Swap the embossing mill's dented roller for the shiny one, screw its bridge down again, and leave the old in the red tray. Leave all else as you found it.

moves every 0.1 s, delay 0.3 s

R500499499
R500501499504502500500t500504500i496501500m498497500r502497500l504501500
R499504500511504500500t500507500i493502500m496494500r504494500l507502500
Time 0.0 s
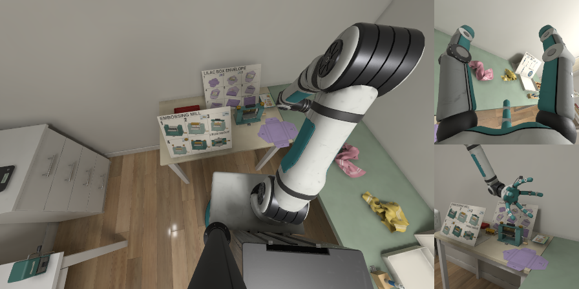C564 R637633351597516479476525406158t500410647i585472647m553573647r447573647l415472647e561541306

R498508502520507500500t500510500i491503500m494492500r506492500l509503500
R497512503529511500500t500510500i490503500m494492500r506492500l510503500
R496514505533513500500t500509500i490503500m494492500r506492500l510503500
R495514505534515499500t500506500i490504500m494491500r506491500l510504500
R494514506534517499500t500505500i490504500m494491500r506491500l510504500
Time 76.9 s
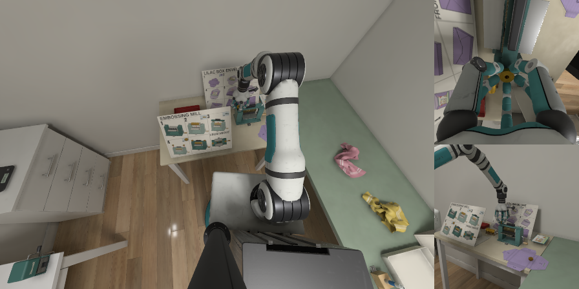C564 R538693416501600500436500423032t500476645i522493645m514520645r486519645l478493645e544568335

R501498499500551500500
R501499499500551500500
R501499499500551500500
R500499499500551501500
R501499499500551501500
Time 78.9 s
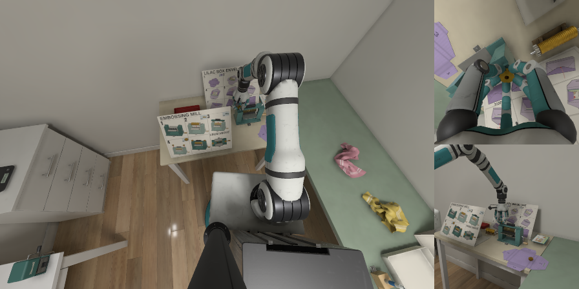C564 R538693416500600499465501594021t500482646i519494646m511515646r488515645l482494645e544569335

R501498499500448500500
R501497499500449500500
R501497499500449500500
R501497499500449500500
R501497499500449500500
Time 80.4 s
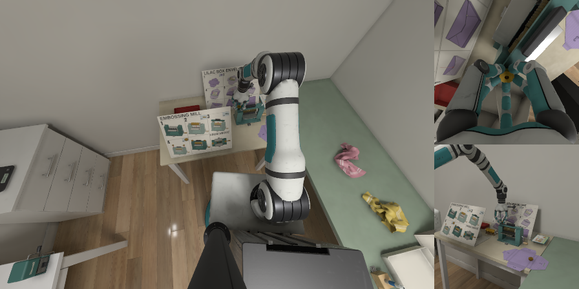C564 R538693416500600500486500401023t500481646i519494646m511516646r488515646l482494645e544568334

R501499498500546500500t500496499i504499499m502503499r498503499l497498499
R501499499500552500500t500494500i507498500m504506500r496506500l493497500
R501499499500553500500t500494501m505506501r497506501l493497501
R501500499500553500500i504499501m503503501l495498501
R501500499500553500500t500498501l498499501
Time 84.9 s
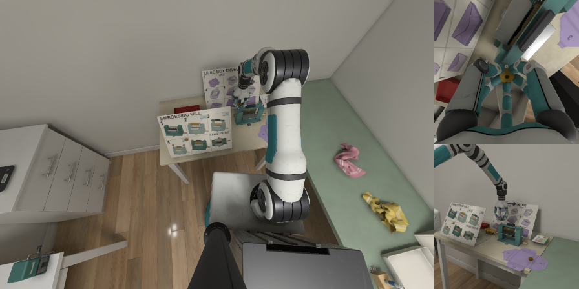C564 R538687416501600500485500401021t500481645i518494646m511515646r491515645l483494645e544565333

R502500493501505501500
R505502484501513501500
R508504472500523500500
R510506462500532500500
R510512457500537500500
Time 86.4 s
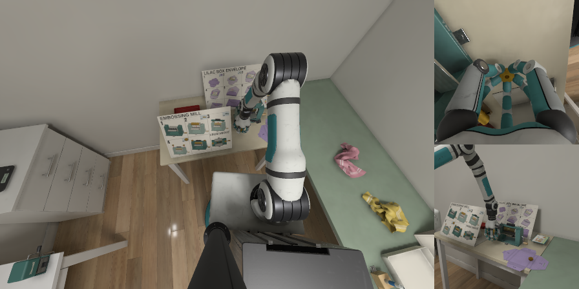C564 R542721386500600499410500457021t500481645i518494646m511515646r491515645l483494645e545568335

Rt500499500i499500500m500500501r501500500l500501500
Ri501500500m501500500r500501500l499500500
Rm501500500r500501500
Rt500500499i500500499m501500499r499500499l499500499
Rt500499499i501500499m501501499r499501499
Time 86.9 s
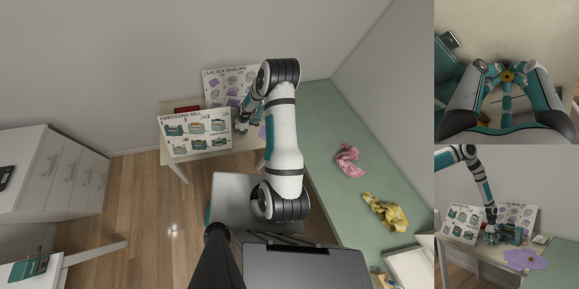C564 R542727386501600500409501457023t500479646i519493646m512516647r490515645l482494645e545574338

Rt500495500i505498500m504505499r496505500l494499500
R501499499t500493501i507498500m504506500r495506501l493498501
hold
Rt500497501i503499501m501502501r497503501l496499501
hold
hold
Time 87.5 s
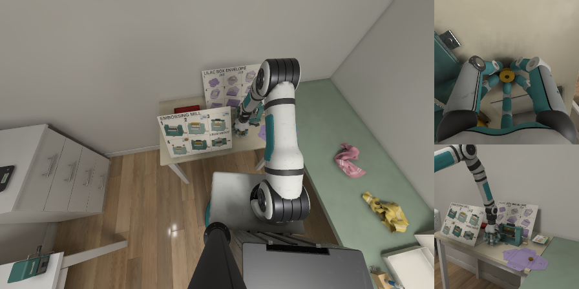C564 R542727386501600500410501457036t500473646i525492646m516521646r486521645l477492645e545574338

R501490499r499500501l499500501
R502481499500502500500
R507473496500508500500
R512469492500516500500
R517469489500523500500
R520472488500527500500
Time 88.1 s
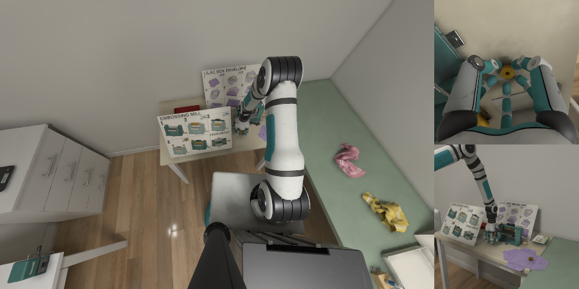C564 R542723386501600500409501458040t500472647i527491647m516522646r483523647l473492647e545571337

R522474488499528500500
R521475488499527501500
R517479489500523500500
R513484491500517500500
R507491495500509500500
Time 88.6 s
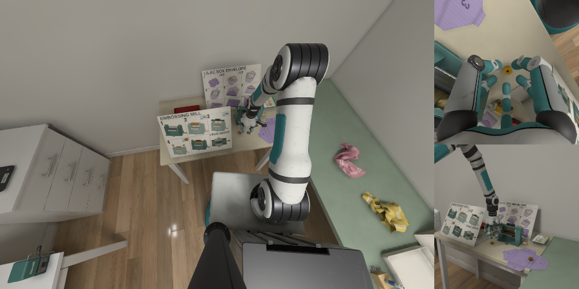C564 R551708381501600500400501500040t500472647i527491647m516522646r483522647l473492647e550558328

hold
hold
hold
hold
R501499499t500497501i504499502m502503501r498503501l496498502
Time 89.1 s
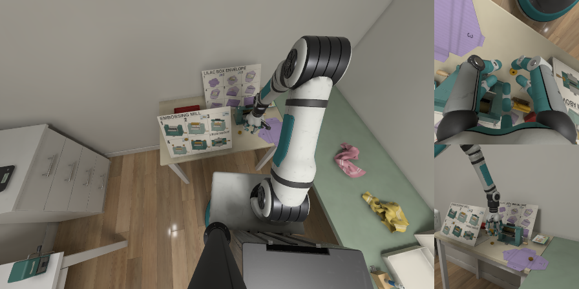C564 R557701378500600500403500526040t500472647i527491647m516522646r483522647l473492647e553553322

Rt500482505i516495504m511515505r490515505l477492505
Rt500462505i557482500m524533505r477532505l452484503
Rt500450500i576475485m531543500r469543500l433478490
Rt500457495i565479479m527537495r473537495l442481484
Rt500474494
Ri515495489l484495490
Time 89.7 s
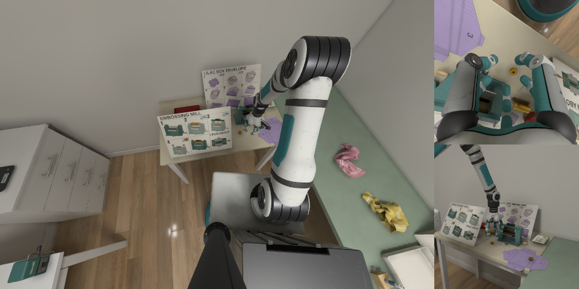C564 R557701378500600500403500526074t500454652i545485652m526536651r474536652l453485652e553553322

Rt500496499i507498494l492498494
Ri503499497
Ri502499498l495498496
R501499500500501500500t500509500m498497500r502498500l494498494
R501498501500502500500t500512500m496494500r504495500l495498495
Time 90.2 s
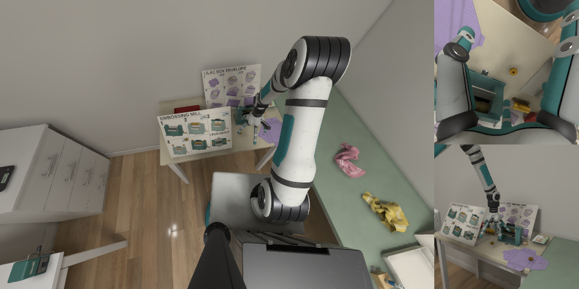C564 R557701378500600500403500526158t500411646i611464631m553572647r448572647l396466637e553553322

R501497502500503500500t500512500m494492500r506492500
R501496503500504500500t500508500m494492500r506491500
R501495505500505500500t500506500m494492500r506491500
R501494506500506500500t500505500m494491500r506491500
R501494507500507500500t500505500m493491500r506491500
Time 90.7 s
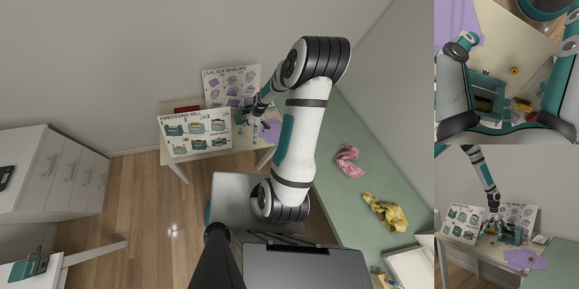C564 R557701379500600500404500528147t500421647i613463628m549567647r451567647l391464633e553553322

R502494508500508500500t500505500m493491500r506491500
R502493508500509500500t500506500m493491500r506491500
R502493509500509500500t500507500m493491500r507491500
R501493509500509500500t500507500m493491500r507491500
R501493509500509500500t500508500m493490500r507491500
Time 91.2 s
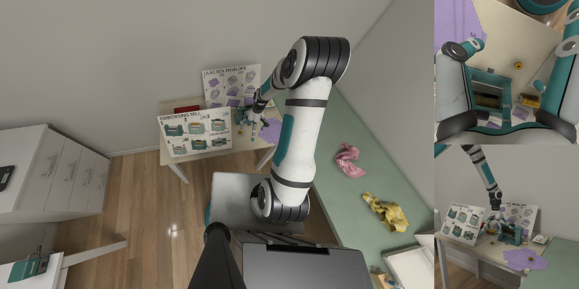C564 R557698383501600500408501540119t500430647i613463628m539554647r461554647l390464632e553553323

R501493509501509500500t500508500m493490500r507491500
R502493509500509501500t500508500m493490500r507491500
R502492509500509501500t500508500m493490500r507490500
R502493509500510500500t500510500m493490500r507490500
R501493509500510500500t500511500m493490500r507490500
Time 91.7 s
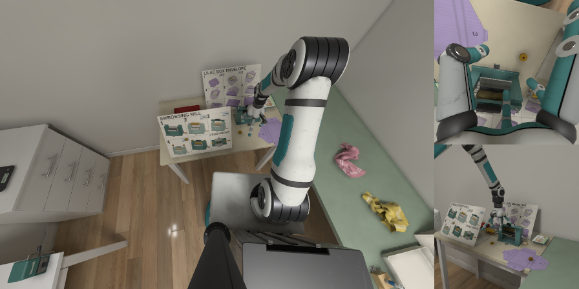C564 R557695388501600500417501555090t500441647i613463628m529540647r470541647l390464632e553553323

R501493509500509500500t500511500m493490500r507490500
R501492510501509500500t500511500m493490500r507490500
R501493510501509500500t500511499m496495499r504495499
R502494510500509500500t500511499m497496499r504495499
R502494510500509500500t500511500
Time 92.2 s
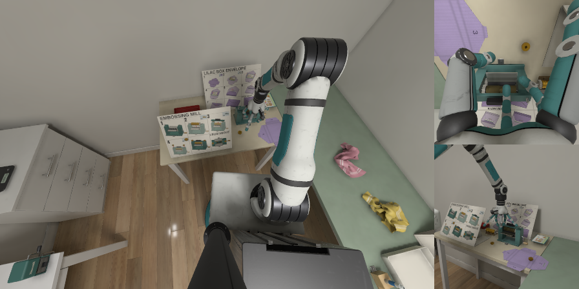C564 R558691394500600499428501570056t500456647i613463628m519526647r481527647l390464632e553554324

R502494511500509500500t500504500i500500501r501499500
R501494511500509500500t500506497i498501502m495493497r505493497l498500498
R501494511500509500500t500501500i500500501m500500501r500499500l497499497
R501494512500509500500t500503501m501501501
R501495512501509500500
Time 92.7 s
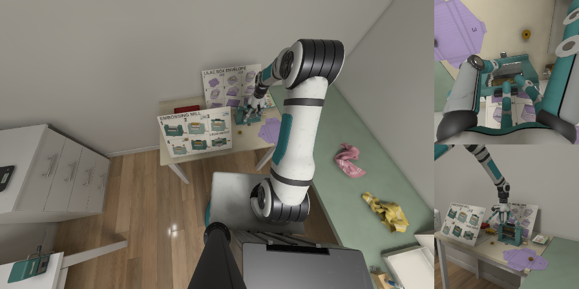C564 R558688399500600500440500580035t500471647i613463628m514519646r486520647l390464632e553556325

R501496512501509500500t500503499m499498499r501499499l497499497
R501496513500509500500t500502500m500501500r500501500l496499496
R501496514500509500500
R501497514500508500500l497499497
R501497513500508500500
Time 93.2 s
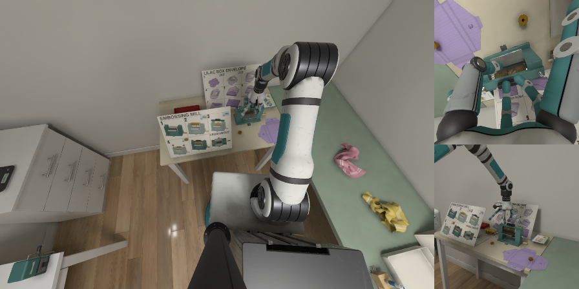C564 R558685407500600500456500590031t500475647i613463629m514519647r487518646l390464632e553558328

R501498511500508500500
R501499510501507500500l496499496
R501501509501505500500
R501503507500505501500
R501505506500504501500l497499497
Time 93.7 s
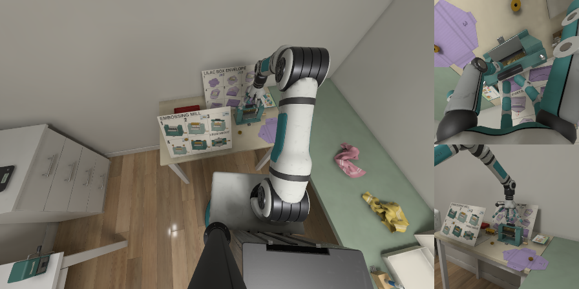C564 R558684415500600499471501596030t500477647i613463629m513519646r487518646l390464632e553563331

R501506504501503500500
R501507502
R501506501500501500500
R501505501500501500500
R501504500
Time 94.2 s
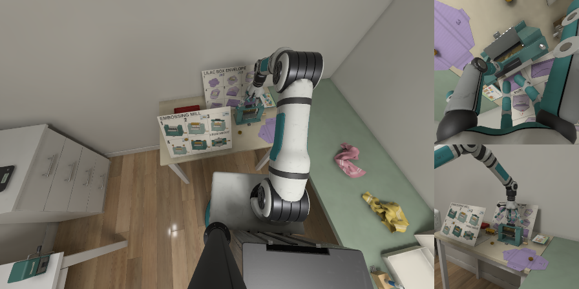C564 R558687419500600499480500598031t500477647i613463629m513519646r487519646l389464631e554567334

R501503499
R501502498
R500502499
R500501499
R501503499
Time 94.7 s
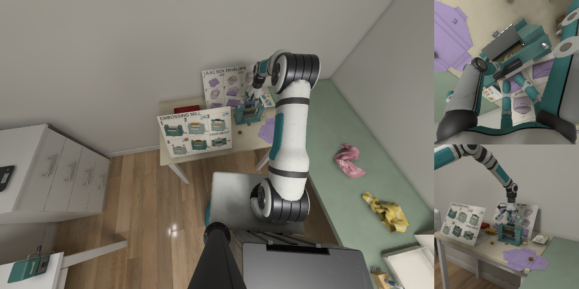C564 R559690420500600500481500598031t500477647i613463629m513519646r487519646l388464630e554570336

R501505499
R501506499
R501505499
R501503499t500504500m498497500r501498501l499499499
R501501499t500505500m498496500r502497501
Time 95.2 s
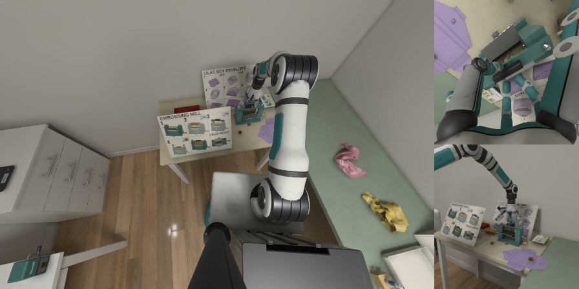C564 R559692420500600500481500598031t500477647i613463629m513519646r487519646l388464630e554571336

R500500499t500505500m497496500r503496500
Rt500505500m497496500r503495500l499500499
Rt500505500m497496500r504495500
Rt500505500m497496500r503496500
Rt500505500m497495500
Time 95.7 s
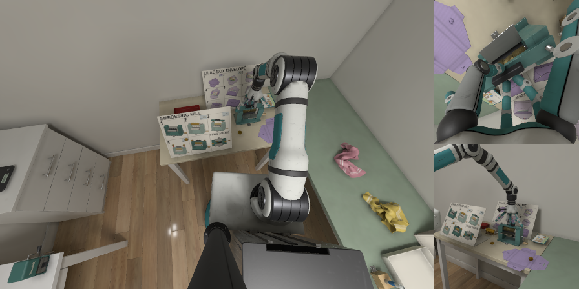C564 R559694420500600500481500598023t500481647i613463629m512516647r488516647l388463630e554572337

Rt500501499m499499499
Rt500511493i497501503m494491494r507490493l500500499
Rt500522485i494502505m489484487r512482487l503501502
Rt500528478i494502505m486479482r515478481l505502504
Rt500527480i494502505m487480484r513479483l505502504
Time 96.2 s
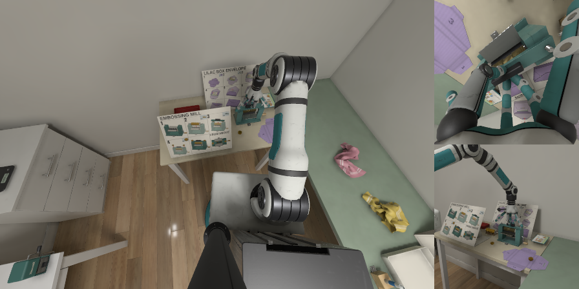C564 R558694420500600500481500598015t500486647i613463629m509513647r491513648l389464631e554572337

R501495499i494502505m488480485l504501503
R501490499i494502505m489480485r512478484
R501486499i494502504l501500500
R501485498i494502504
R501484498i494502504
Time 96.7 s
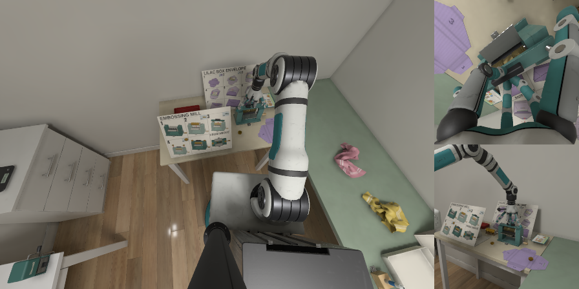C564 R558694420500600500481500598010t500488646i605466636m506511645r494511646l399468639e554572337

R501482499i493502504m490479485r511478483
R501484499
R501487499
R501491499i497501501
hold
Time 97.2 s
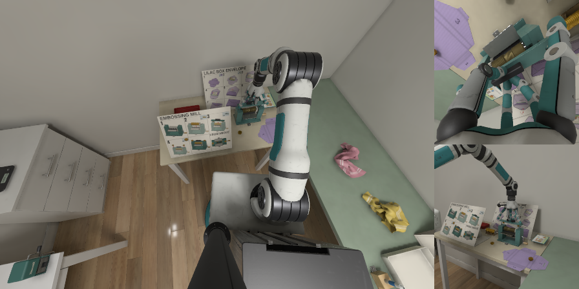C564 R559685420500600500481500598010t500488646i595469643m506511645r494511646l405469643e554567334

Ri497501501
hold
Rm490479485r510477484
R501500494
R501502485
R501507473
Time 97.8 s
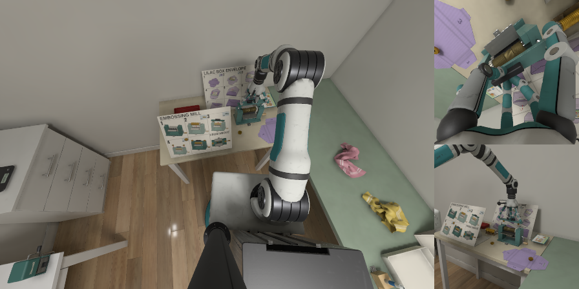C564 R559683420500600500481500598009t500488646i590470645m507511645r494511646l405469643e554566333

R501512461
R500518454t500527480m491478485r509477483
R498522452
R497525452499500500500
R497526453
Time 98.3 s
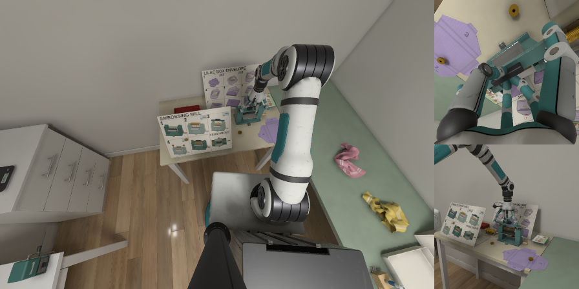C564 R559688407500600500481500598009t500488646i590471645m506511645r493511646l405469643e554560329

R496526453
R496526453
R497526458m492478485r509476484
R497527466
R498527478
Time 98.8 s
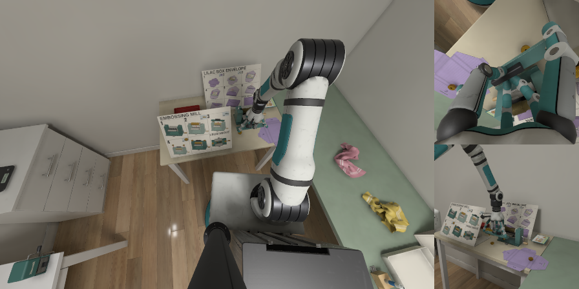C564 R557701384500600499481501598009t500487646i590471645m506511645r493511646l405469643e553555325

R500526490
R501521497
R501514499
R501507499t500515491m496489494r505488493l498499499
Rt500501500m500499500r500499500l499500500
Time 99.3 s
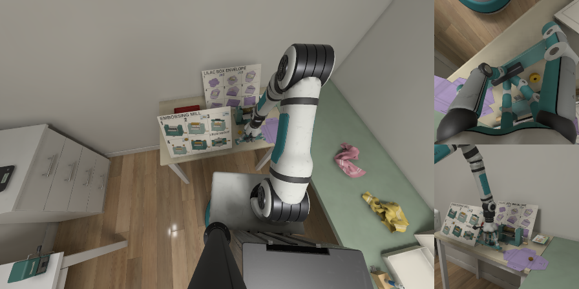C564 R556718369500600499481501598009t500487646i590471645m507511645r493511646l405469643e553560329

Rt500499500m500501500r499500500
Rm500500499r499500499
Rt500500499m501500499r499500499
Rt500500499i502500499m501501499r499501499l498499499
Rt500496499i505498497m504504500r496505500l495498496
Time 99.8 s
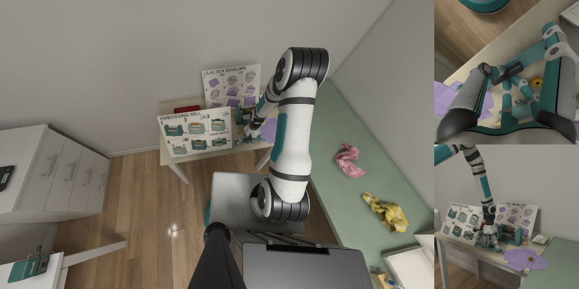C564 R556720369500600499481501598013t500485647i590471645m507512646r493512647l405469644e554563331

Rt500491499i512496493m507508500r493508500l490497493
Rt500489500i513496492m507508501r493509500l486496490
Rt500493500i515495490r495505500l487496490
Rt500497501i512496491r498502501
R500494499i509497493l495498495
R500485499l497499497
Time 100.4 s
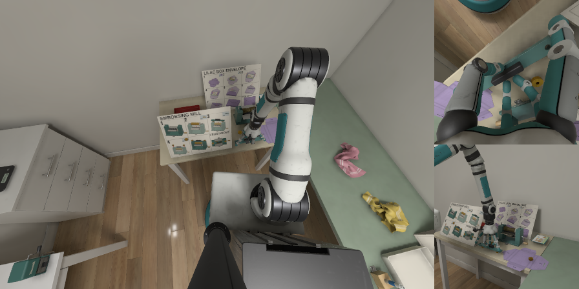C564 R556720369500600499481501598026t500479646i597468641m512517645r488517646l400468640e553563331

R501476503
R502468510i501500499
R502467523t500497500m502503501r498503500
R503472536t500493500m504505501r496506500
R503477545t500493500m505506500r495506500
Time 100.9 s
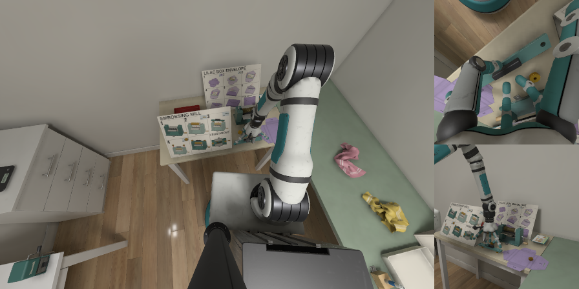C564 R556715369500600499481501598037t500474647i612463630m515521646r485521647l388464630e553559328

R503478547
R503478547m502502500r498502500
R504478546
R504478546
R503479545501501500500
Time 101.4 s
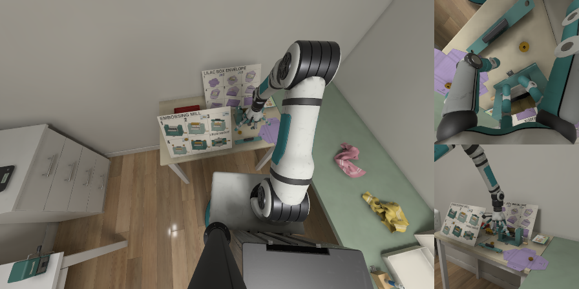C564 R557700389500600499481501598050t500467647i612463629m519527646r480526647l388464630e553557327

R503486539
R503497530
R502511519
R501522509
R501526502
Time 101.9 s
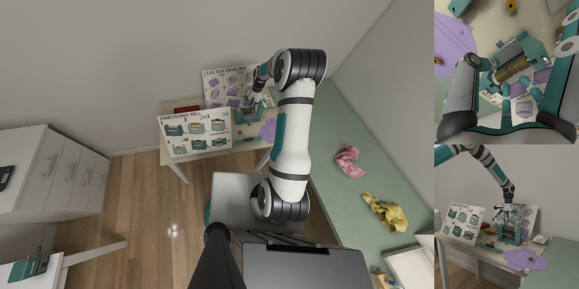C564 R558690414500600499482501598052t500466647i612463629m520528647r480527647l388464630e553566333

R501525500
R501520499t500504500m497497500r503497500
R500514498t500505500m497496500r504496500
R500508498t500505500m497496500r504496500
R501503498t500505500m497495500r503495500
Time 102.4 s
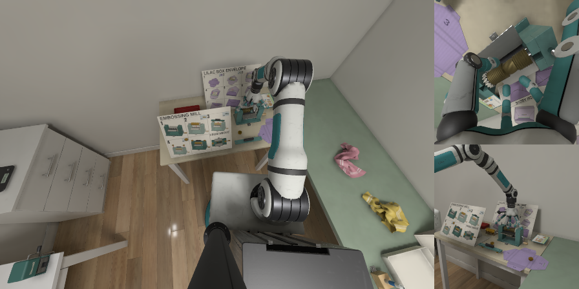C564 R558701420500600499482501598052t500466647i612463629m520528647r480527647l388464630e554576339

Rt500505500m499499500r500499500
R501499499t500505500
Rt500505500m500500499
Rt500508496m495492496r505492496
Rt500525485i496501504m485479487r515478487l504501503
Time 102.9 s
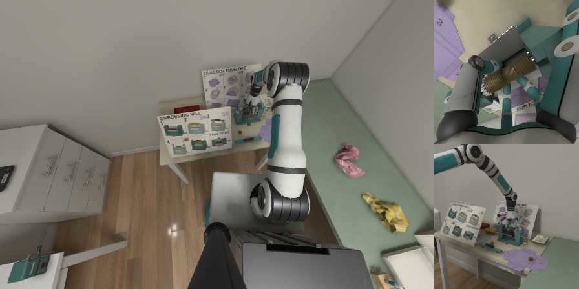C564 R558705420500600500482500598040t500474647i612463629m517524647r484524648l388464630e554578340

Rt500537470i494502505m478468476r523468475l506502505
R501494499t500540464i494502505m478466472r522466471l506502505
R501487499t500541464i494502505m483467474r517466473l506502505
R501480499i494502505m487466476r512466476l506502505
R500477499i494502505r511465476l506502505
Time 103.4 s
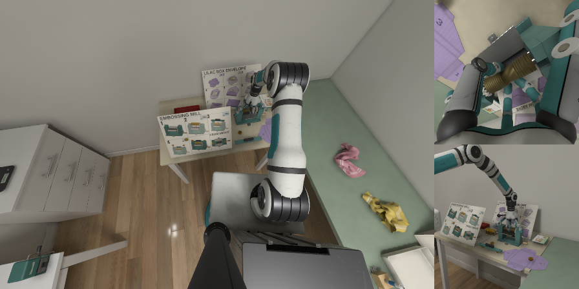C564 R558705420500600499482501598031t500477646i610464632m511522645r490522645l390464632e554578340

R500473499t500540465i494502504m488465475l506502504
R501469499i494502504m489465476r510465476l506502504
R501470499i494502504m490465476l507502504
R501478499i493502504r509465476l507502504
R501488499
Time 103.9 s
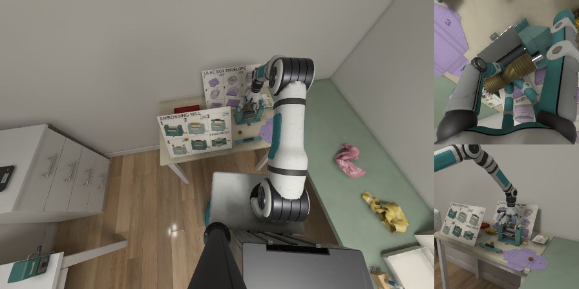C564 R558696420500600500482500598029t500478645i602467638m508521644r492521644l398467638e554573337

R501495499t500541464m491465477r507465477l506502503
Ri497501502m492465477
Ri497501501m493465478r506465478l504501502
hold
R496495499m495466478r505466478
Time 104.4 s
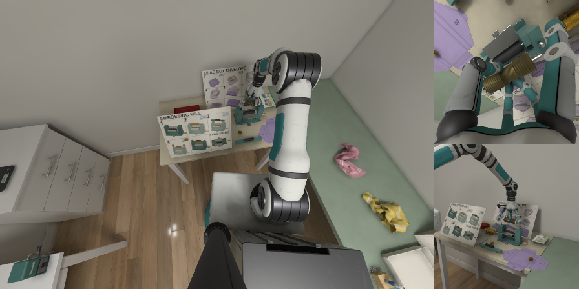C564 R558687420500600500482500598029t500476646i593470643m508520644r492520644l408470644e553568334

R488490500t500543463i499501501r504466479
R475488500m496466479
R461490500
R450494499i499500500m498466479r503466479
R447497498t500544462r502466480
R446498497
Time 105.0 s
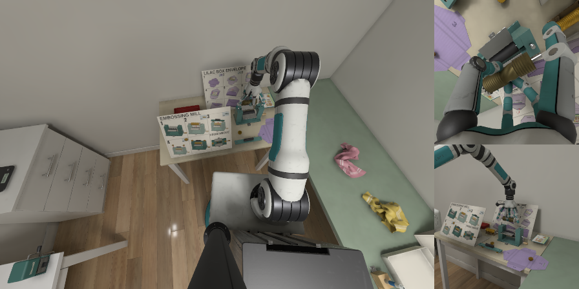C564 R552685420500600500482500598028t500475646i590471645m509519644r491519644l411471645e551567334

R446498497m499466480r500466481
R447498498
R447498498m501466481r499466481
R448499498
R449498498t500545461m502467481r497467481
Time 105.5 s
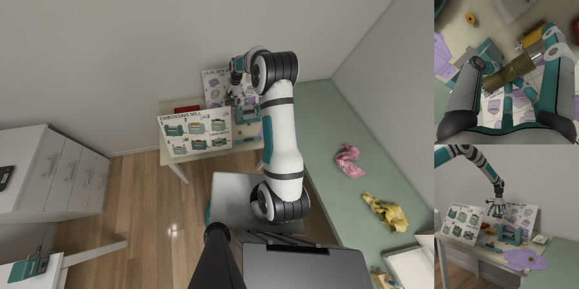C564 R527684419501600499482501598028t500475646i589471645m509518644r491518644l411471645e537568333

R457498497
R469498498
R482498499
hold
R500497498
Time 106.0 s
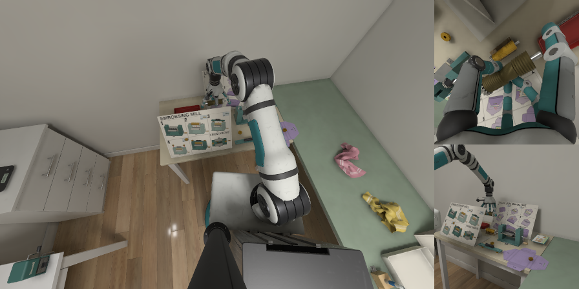C564 R498684419501600499482501598028t500474646i589471645m510517644r491517644l411471645e525573333

hold
hold
hold
B500501500
B502508500
